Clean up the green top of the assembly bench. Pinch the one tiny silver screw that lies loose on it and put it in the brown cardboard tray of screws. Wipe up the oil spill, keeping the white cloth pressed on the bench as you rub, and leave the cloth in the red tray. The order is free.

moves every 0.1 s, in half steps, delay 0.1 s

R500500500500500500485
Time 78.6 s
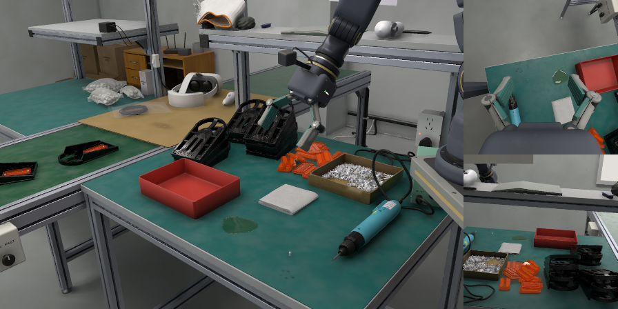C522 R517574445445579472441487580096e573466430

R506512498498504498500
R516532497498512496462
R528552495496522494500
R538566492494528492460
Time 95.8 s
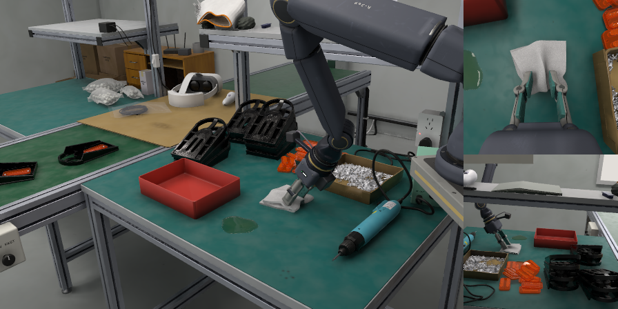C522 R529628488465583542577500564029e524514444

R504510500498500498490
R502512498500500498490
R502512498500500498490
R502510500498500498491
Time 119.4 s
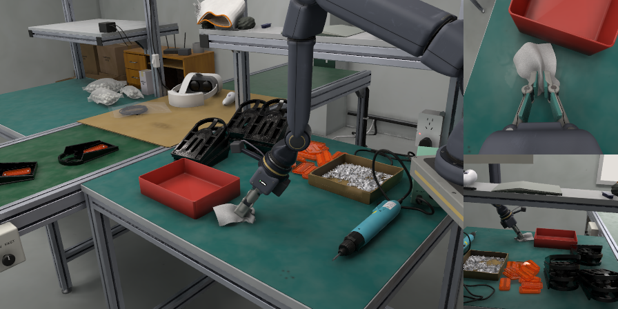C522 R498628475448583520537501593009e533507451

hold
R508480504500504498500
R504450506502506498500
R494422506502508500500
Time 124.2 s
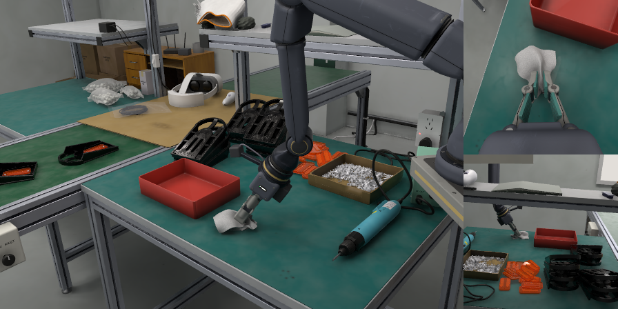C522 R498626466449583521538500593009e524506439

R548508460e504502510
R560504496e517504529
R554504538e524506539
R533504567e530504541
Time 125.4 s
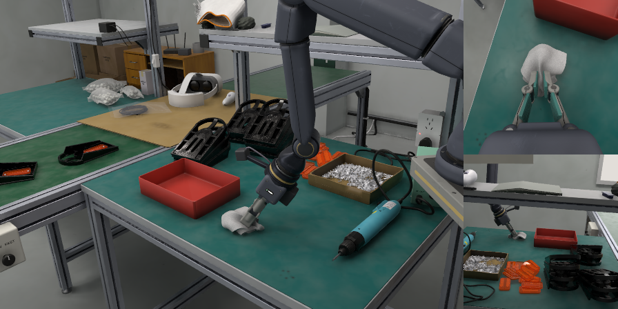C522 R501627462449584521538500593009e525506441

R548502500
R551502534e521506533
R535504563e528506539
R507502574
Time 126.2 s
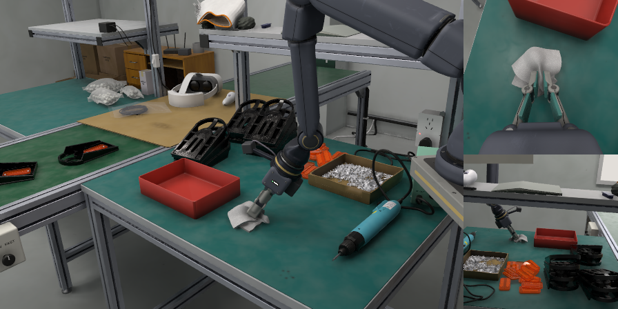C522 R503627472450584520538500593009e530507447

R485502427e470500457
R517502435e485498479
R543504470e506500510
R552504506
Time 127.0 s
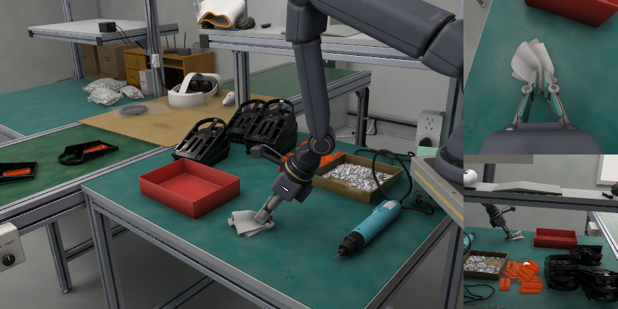C522 R509628468449584520537501593009e530506446

R457502516
R445502482
R454502446
R479502427e468500457
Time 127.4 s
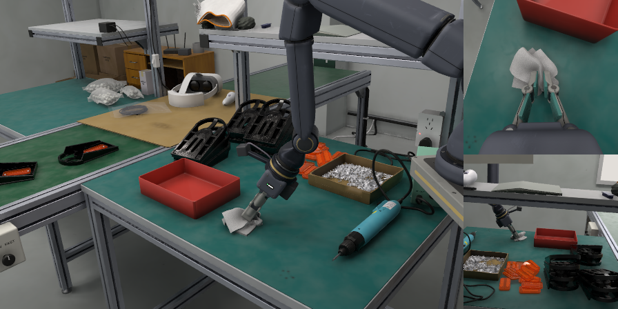C522 R501628469450584521538500593009e529506445

R517502435e483500477
R548502462
R560504508
R556504550e528506541
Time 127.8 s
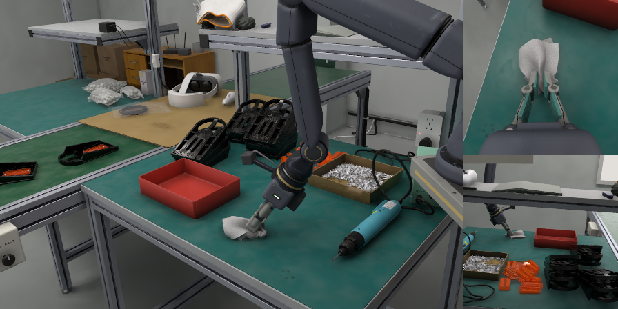C522 R505628458449583521537500593009e525506440

R529502571
R497502572
R468502545
R450502510
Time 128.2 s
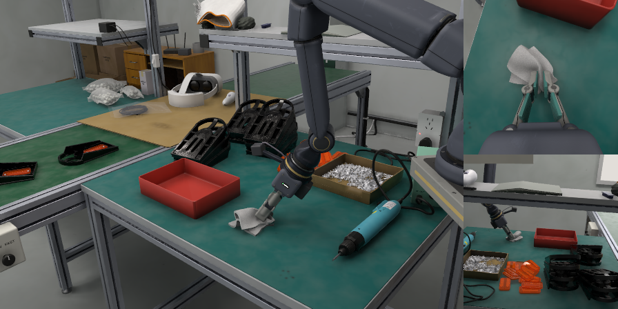C522 R509628471449584519537501593009e531506448

R445502472
R456502444e468500459
R485502433e472500463
R516502439e481500473
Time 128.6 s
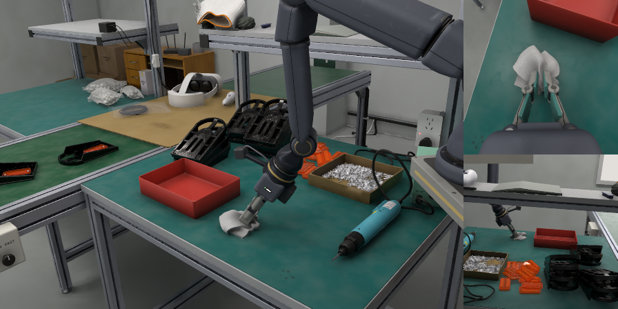C522 R500628464450584521538499593009e526506442

R545502470e500504502
R560502500
R544502508
hold
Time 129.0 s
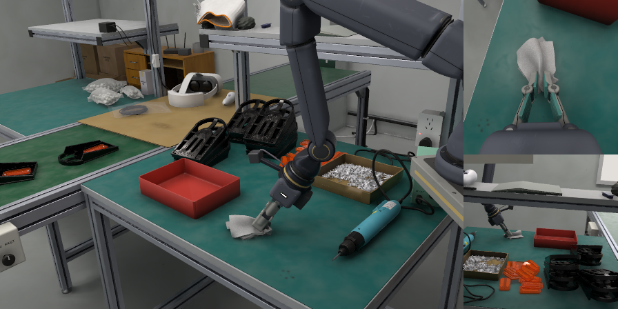C522 R509627460449583520537500593009e526506441

hold
hold
R502474504500502498500
R498442506500506500500
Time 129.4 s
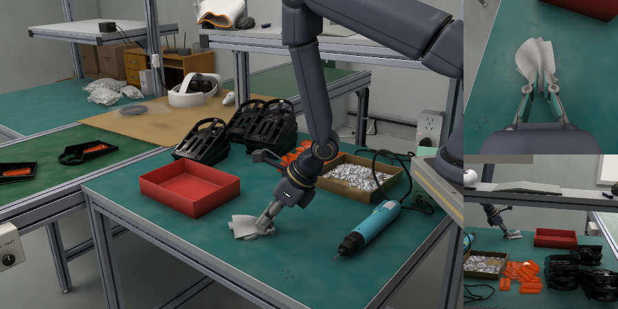C522 R509627460449584520537500593009e526507443

R490416508502508502500
R485404513502508502500
R471406527500510502500
R456420544502512504500
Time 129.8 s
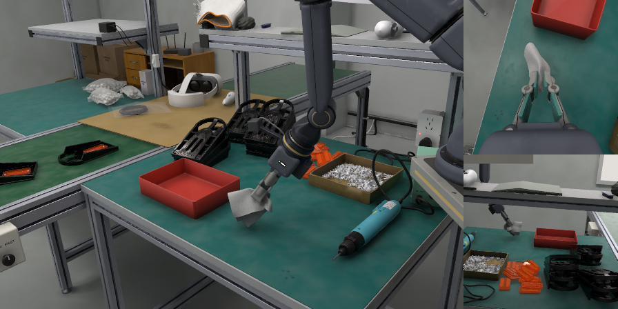C522 R507608462450583524543500590009e534490437

R440446560502512504500
R431470571502510502500
R427486575502510502500e491520520
R425496577502510504500e485532527
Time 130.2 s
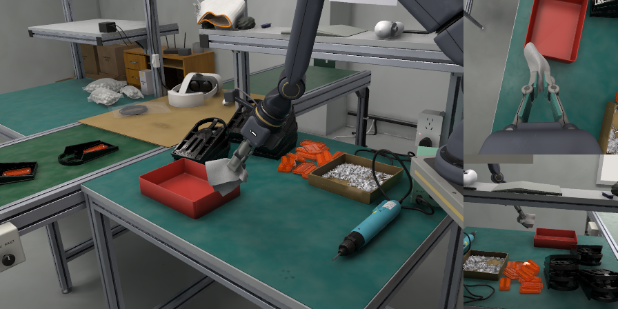C522 R493598476450582529550500587009e541483435

R425500577502510504500
R425500577502510504500
R425504575502508504500
R429512573502508504500
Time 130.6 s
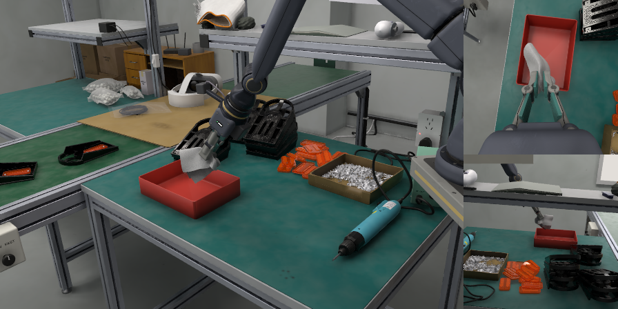C522 R477598493451581533556500583009e539491444

R442536560502508502500
R460564542500506502500
R481582519
R496586502
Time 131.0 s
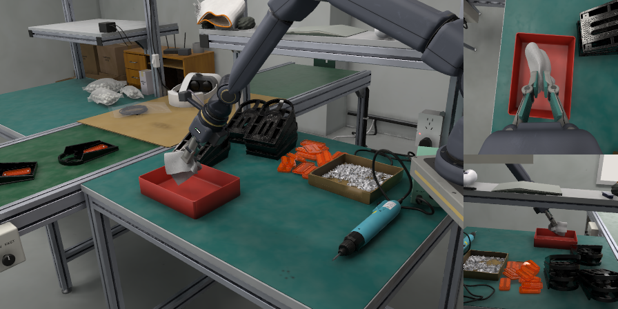C522 R466608505452580535559500581009e537506454

R502574496
R504556496
R502530496
hold
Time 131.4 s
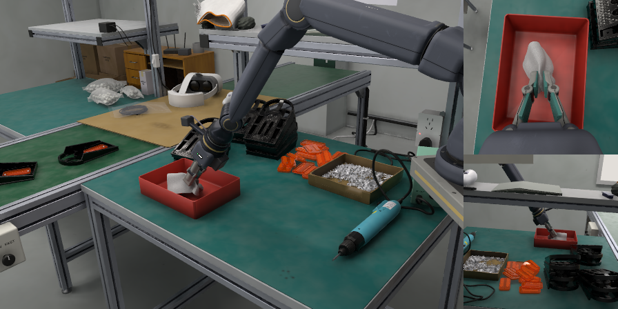C522 R466622504451580535559500581009e530518453

hold
R502502500
hold
hold
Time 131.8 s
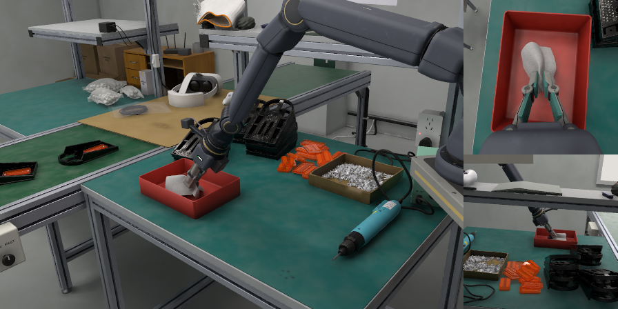C522 R466622504451580535559500581009e530519453

R500498500502502500536
R500496500
R498494500500500500500
R498492500
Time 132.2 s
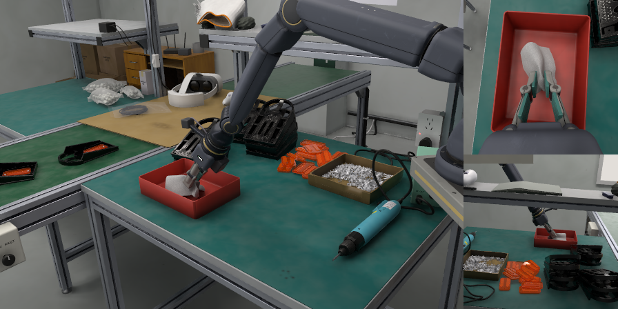C522 R466622504451579536560500580016e529518452

R500490500
R502486500500500500526
R504468500
R506448496500500500521
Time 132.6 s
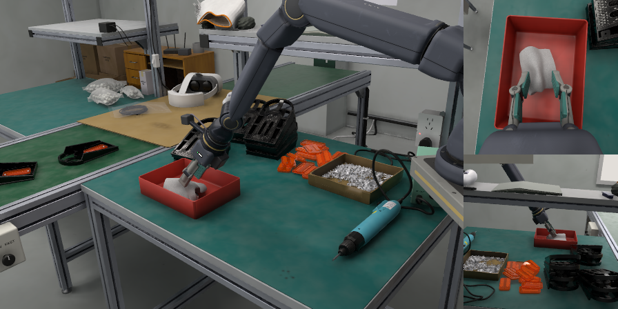C522 R466619504451579536559500581046e530517452

R514428489
R521414483500500500519
R531412477
R539416470498500500524
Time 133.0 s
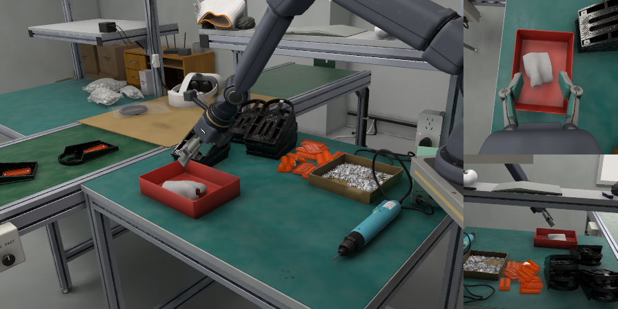C522 R470602501451579537559500580069e535503450

R545424466
R545432466500500498516
R537446472
R527464479
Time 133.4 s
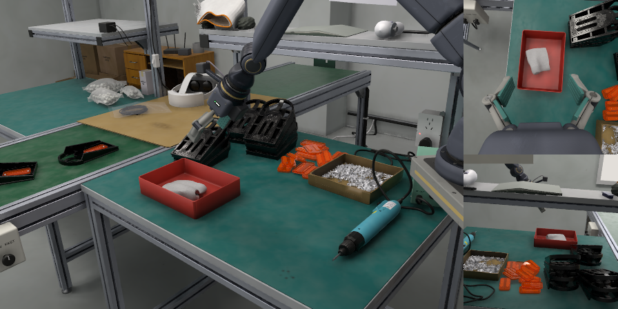C522 R480586494451579537560500580096e544486443

R516482489
hold
hold
hold
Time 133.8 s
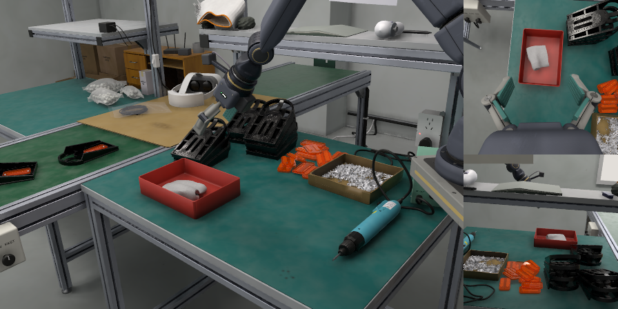C522 R482582492451579536560500580096e548481440

hold
hold
hold
hold
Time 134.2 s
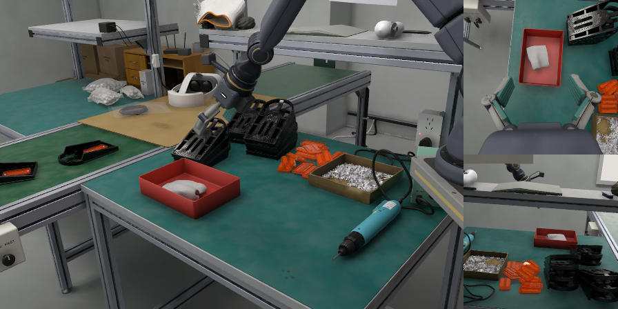C522 R482582492451580536559500580096e548481440

hold
hold
hold
hold
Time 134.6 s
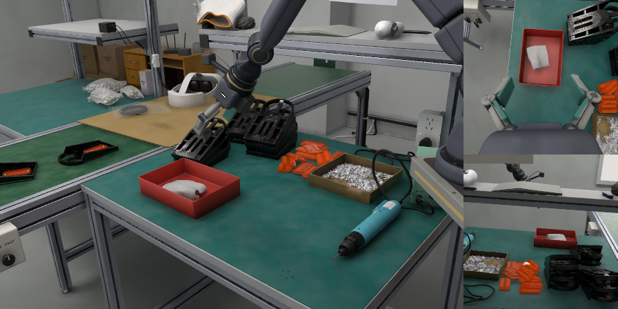C522 R482582492451580536559500580096e548481440

hold
hold
hold
hold
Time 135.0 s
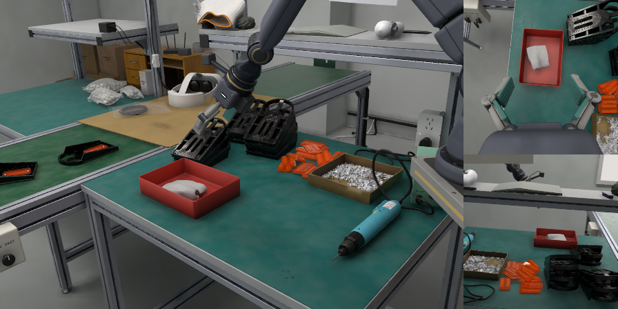C522 R482582492451580536559500580096e548481440

done
